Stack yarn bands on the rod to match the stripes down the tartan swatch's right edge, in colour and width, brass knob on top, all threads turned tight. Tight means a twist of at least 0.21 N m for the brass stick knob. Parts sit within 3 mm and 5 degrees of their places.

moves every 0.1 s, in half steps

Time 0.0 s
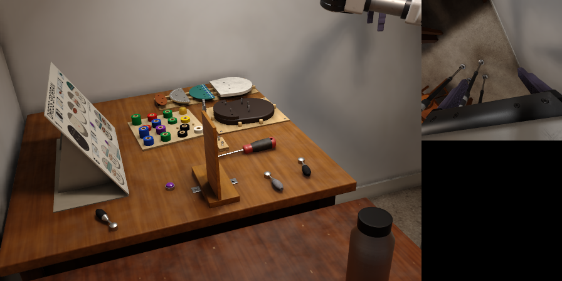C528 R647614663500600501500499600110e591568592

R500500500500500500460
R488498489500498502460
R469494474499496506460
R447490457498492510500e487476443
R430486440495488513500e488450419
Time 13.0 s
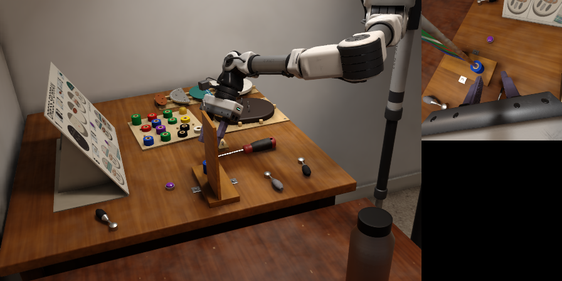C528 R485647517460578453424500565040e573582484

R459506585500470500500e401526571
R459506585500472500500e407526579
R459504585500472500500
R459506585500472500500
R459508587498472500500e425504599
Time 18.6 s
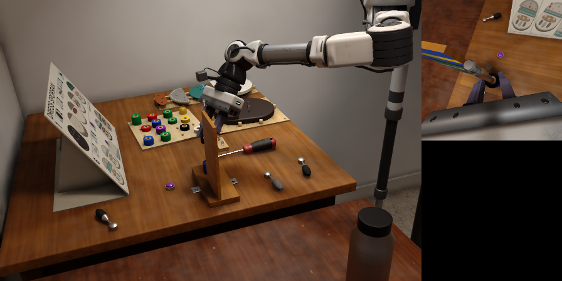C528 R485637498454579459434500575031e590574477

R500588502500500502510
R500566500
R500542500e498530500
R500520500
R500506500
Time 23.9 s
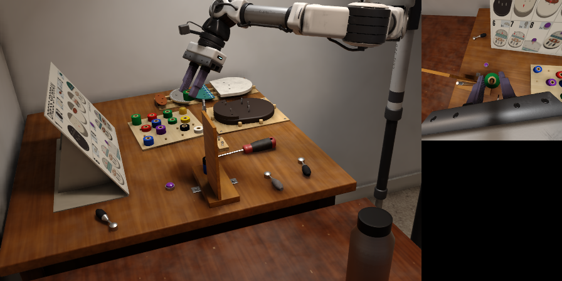C528 R477607513451579462438499578031e580562483

R544454426500492498500
R535474438500494500500
R527492455
R513500478
R504502493
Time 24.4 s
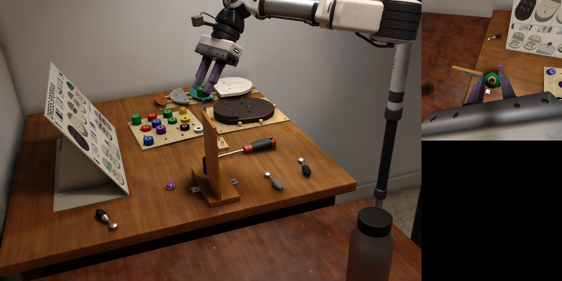C528 R485601499453579460434500575031e592561478

hold
hold
R498514501
R498530501500498500500
R498546501
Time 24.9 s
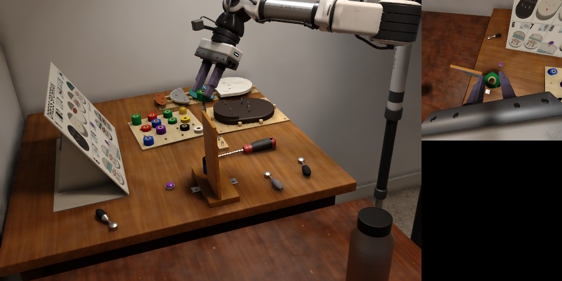C528 R485604499454579459434500575031e592562478

R500558500
R500576500
R500592500e496548493
R500600500e493556494
R500598500e493556496
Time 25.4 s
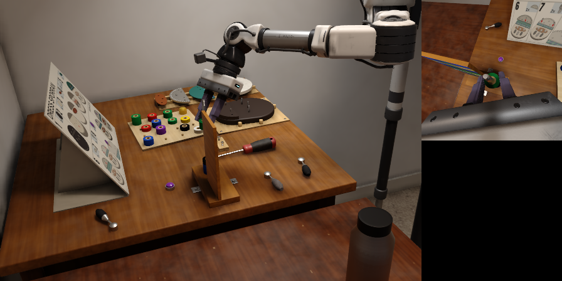C528 R485626498454579459434500575031e590573477

R501592502
R500582502500500500510
R500562502500500500509
R500542500
R500520500
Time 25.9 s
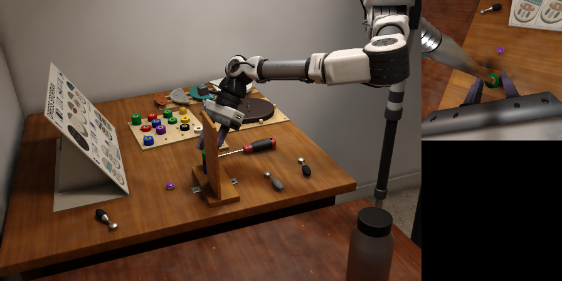C528 R485645499454579459434500575041e589583477

R500506500
hold
hold
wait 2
R519498515
R533498535
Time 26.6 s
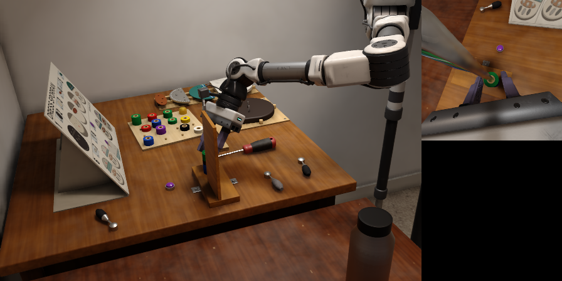C528 R487646500454579459434500575040e589583476

R523498559
R500502578e457510517
R468506585500504498500e434516528
R442506579500508498500
R431504576500512500500
